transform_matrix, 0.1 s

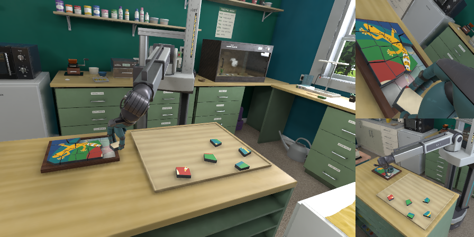R 716 -102 68, -1 0 -100, -64 -77 1, 36, tips 16 19 121, 24 70 123, 6 70 123, -8 28 64, -17 31 56. Base. Camera 1405 136 490, -92 0 -38, -4 100 9
matrix: 0.766 -0.643 -0.007 0.716 -0.643 -0.766 -0.003 -0.102 -0.003 0.006 -1.000 0.068; gripper: 0.036; thumb: 0.016 0.019 0.121; index: 0.024 0.070 0.123; middle: 0.006 0.070 0.123; ring: -0.008 0.028 0.064; little: -0.017 0.031 0.056
base: 0.000 0.000 0.000

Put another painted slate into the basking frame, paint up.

matrix: 0.643 -0.766 -0.007 0.720 -0.766 -0.643 -0.002 -0.115 -0.003 0.006 -1.000 0.068; gripper: 0.021; thumb: 0.016 0.031 0.119; index: 0.024 0.064 0.122; middle: 0.006 0.063 0.121; ring: -0.009 0.028 0.063; little: -0.016 0.031 0.057
